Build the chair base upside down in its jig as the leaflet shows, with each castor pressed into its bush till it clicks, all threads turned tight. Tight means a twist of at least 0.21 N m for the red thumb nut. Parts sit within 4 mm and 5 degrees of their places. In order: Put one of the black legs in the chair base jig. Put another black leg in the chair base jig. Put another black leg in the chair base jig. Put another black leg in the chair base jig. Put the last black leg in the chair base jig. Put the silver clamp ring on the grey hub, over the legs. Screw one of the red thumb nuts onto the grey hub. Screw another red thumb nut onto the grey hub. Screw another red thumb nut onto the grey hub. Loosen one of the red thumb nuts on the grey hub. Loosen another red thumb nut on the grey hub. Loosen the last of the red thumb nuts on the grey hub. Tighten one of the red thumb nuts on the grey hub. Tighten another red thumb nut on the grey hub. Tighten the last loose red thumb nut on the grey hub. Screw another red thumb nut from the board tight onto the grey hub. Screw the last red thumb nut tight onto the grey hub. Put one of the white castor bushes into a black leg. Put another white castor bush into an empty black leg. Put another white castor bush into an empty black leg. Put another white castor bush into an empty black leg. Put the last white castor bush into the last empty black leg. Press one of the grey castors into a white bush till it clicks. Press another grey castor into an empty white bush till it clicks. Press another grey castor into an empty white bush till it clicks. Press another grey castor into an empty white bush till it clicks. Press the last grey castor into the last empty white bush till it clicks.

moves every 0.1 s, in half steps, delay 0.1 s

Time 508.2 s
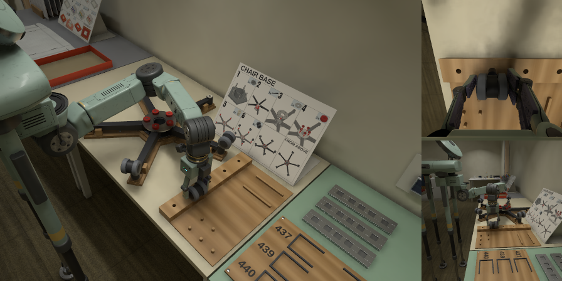C540 R494690416497600503573500568058e454639494

R500500500500500500460
R500500500500500500490
R500500500500500500490
R500500500500500500490
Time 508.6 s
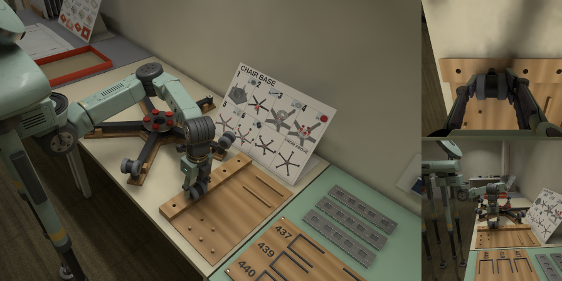C540 R494690416497600503573500568052e454639494

hold
hold
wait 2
R500490500
R500474500
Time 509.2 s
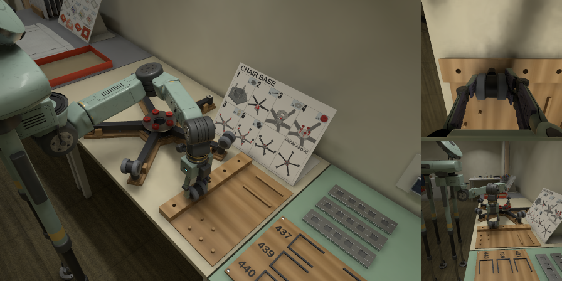C540 R494690416497600503573500568052e454639494

R496444504500498500500
R492420515500496500500
R479420545500486500500
R466436574500478500500
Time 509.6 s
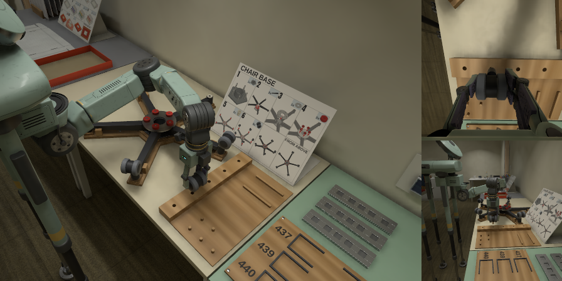C540 R492677419497600503571500570052e452634494

R456464606500468500500
R452486624500462502500
R457500632500458502500
R463500631500460500500e387504567
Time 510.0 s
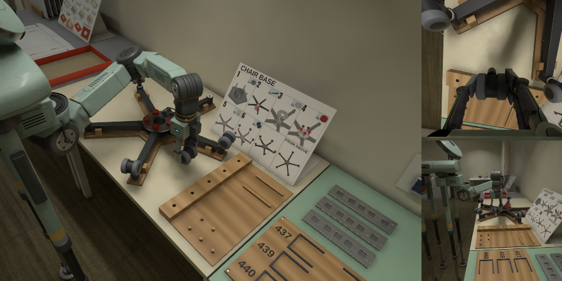C540 R485671437498600502556500583052e436631508

R471500632500460500500e377478552
R479500631500458500500e384478540
R489500628500458500500e407496529
R497500627502458500500e424508523
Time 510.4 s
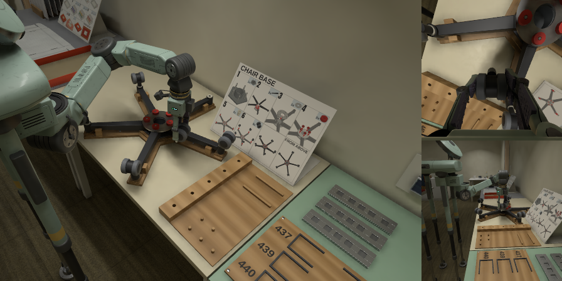C540 R478671468497600500526501597052e412629520

R505500628502458500500e439506515
R511500628502460500500
R520500624502460498500
R529500626502458498500
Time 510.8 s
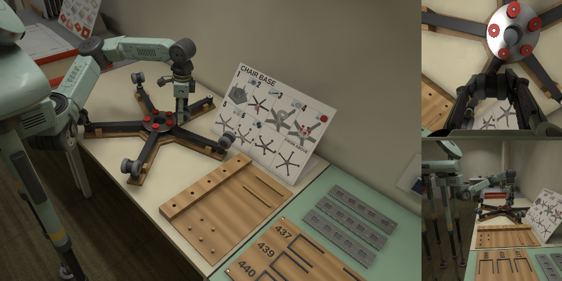C540 R479671494497600500497500600052e399631523

R539500624502458498500
R546500623502458498500
R554500621504458498500
R562500622504458498500
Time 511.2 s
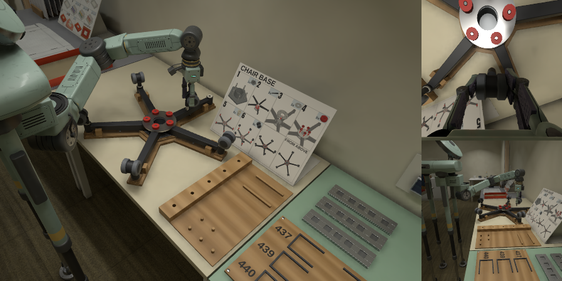C540 R486671516498600498471501596052e399632523

R572500621504458498500
R578502616504460498500
R574502598504466498500
R568500581504472498500
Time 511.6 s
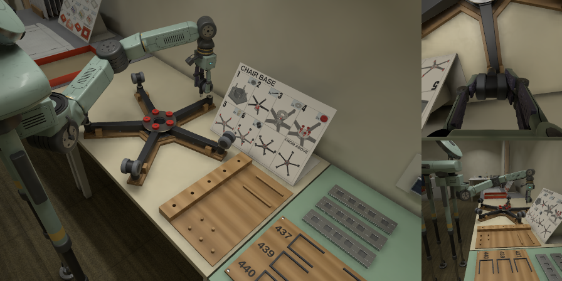C540 R499671541499600498444501583052e415632519

R553500558504478498500
R534500534506488499500
R518500516504494500500
hold
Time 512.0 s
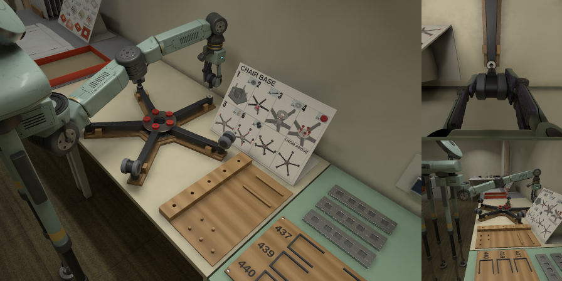C540 R509671554500600500432500573052e434632510

hold
hold
hold
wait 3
R500500498
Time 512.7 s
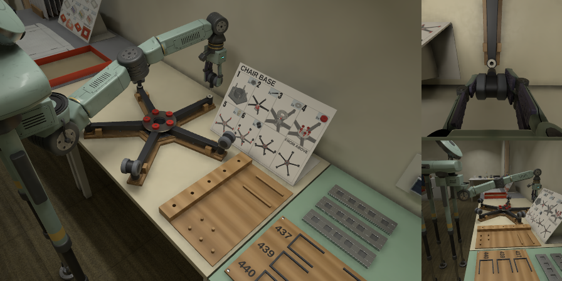C540 R510671555500600500431500573052e436632509

R495504494
R489512491500500498500
R491526493
R496536496
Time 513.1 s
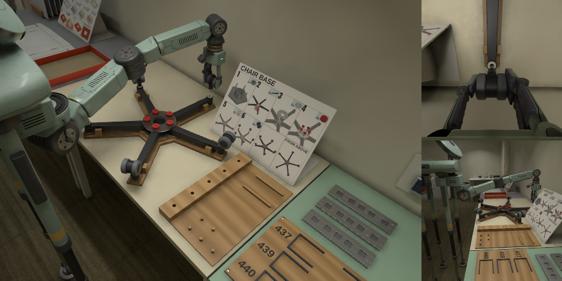C540 R509673553501600500431500573052e432633511

R500534498
R500522502
R500510500
hold
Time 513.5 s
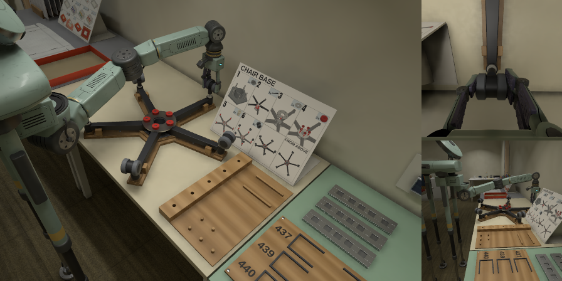C540 R509679553501600500431501573052e429636514

hold
hold
R500504500
R500510500
R500516500
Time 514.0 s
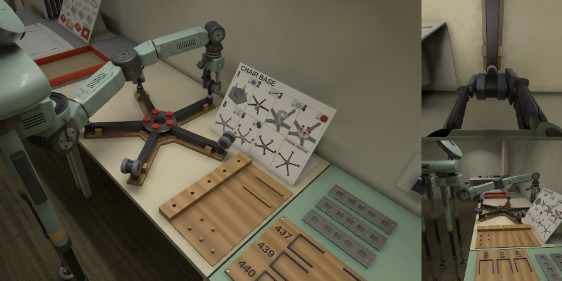C540 R509679553501600500431501573052e429636514

R500522500
R500524500
R500526500
R500532500
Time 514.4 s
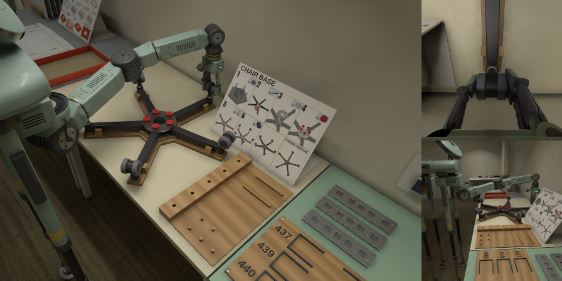C540 R509682553501600500431501573052e428637515

R500536500
hold
hold
R500530500
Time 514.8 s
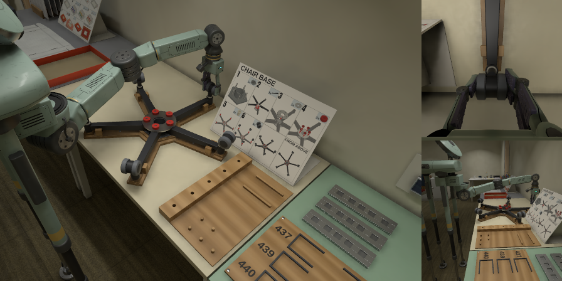C540 R509682553502600500431501573052e428638515

R500524500
R500514500
R500504500
R500498500
R500494500
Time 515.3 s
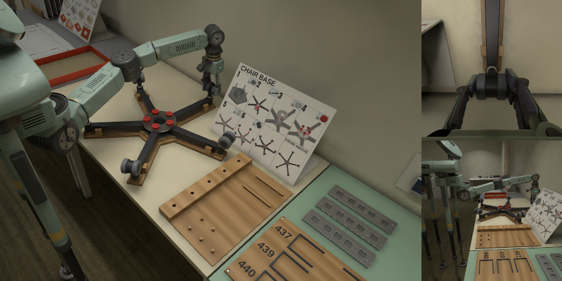C540 R509682553502600500431501573052e427638515

hold
hold
R500494500500500500510
R500494500500500500509
hold
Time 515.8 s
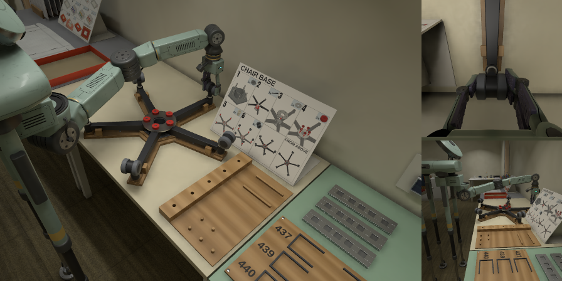C540 R509682553502600501431501573054e427637515

hold
hold
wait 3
R500494500
R500484500
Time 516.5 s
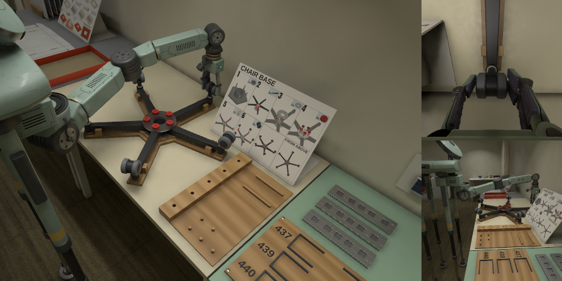C540 R509681553501600500431501573061e428637515

R500462500
R500440500500500500529
R500418498
R500408498
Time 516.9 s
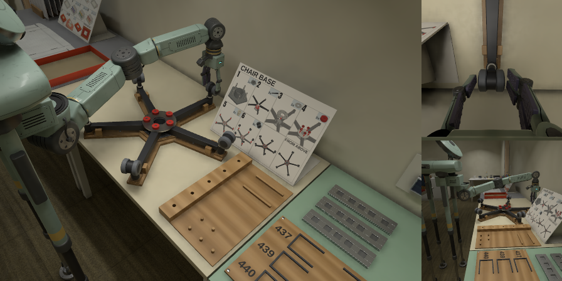C540 R509676553502600500431501573061e429634513

R500412500
R500430500
R500456500500500502500
R500476500
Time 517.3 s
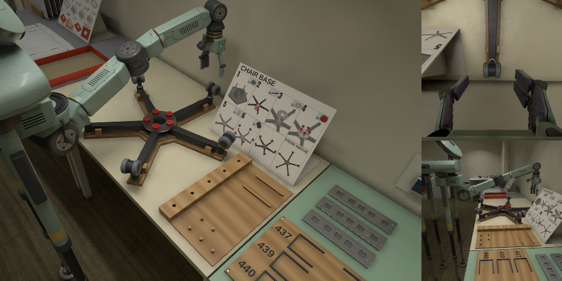C540 R509657553502600500431501573090e437625505

R500492500
R500498500
hold
hold
